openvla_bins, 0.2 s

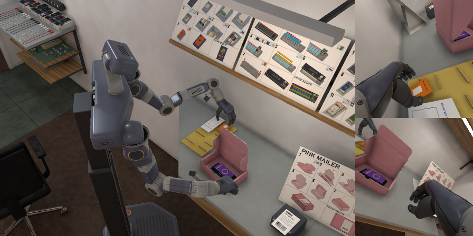R 226 335 1642, 27 59 76, 77 -60 19, 11, tips 15 34 124, 21 59 126, 4 59 126, -12 60 121, -28 62 110. L 275 19 2113, -4 81 59, -82 -37 44, 62, tips 15 -8 124, 21 -85 126, 4 -85 126, -12 -85 122, -28 -87 109. Base. Camera 1545, -5 -73 -68

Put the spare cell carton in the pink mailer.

128 128 128 128 128 128 29 128 128 128 128 128 128 128 128 128 128 128 128 128 128 128 132 128 134 127 132 131 163 128 128 128 128 128 128 128 128 128 128 128 128 128 128 128 128 128 128
